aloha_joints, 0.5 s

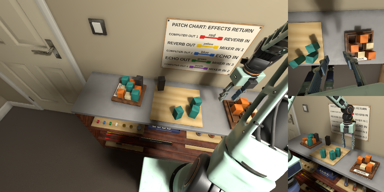R joints 27 30 1 105 -1 44 -38, 461 -211 1004, 0 0 -100, 23 -97 0, 58. Torso joints 442. Base. Camera -8 147 1569, 58 10 -81, 16 -99 0
[0.473, 0.526, 0.026, 1.841, -0.025, 0.774, -0.668, 0.42, 0.442, 0.000, 0.000, 0.000]

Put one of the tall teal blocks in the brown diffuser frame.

[0.273, 0.519, 0.067, 1.927, -0.053, 0.699, -0.505, 0.42, 0.442, 0.000, 0.000, 0.000]
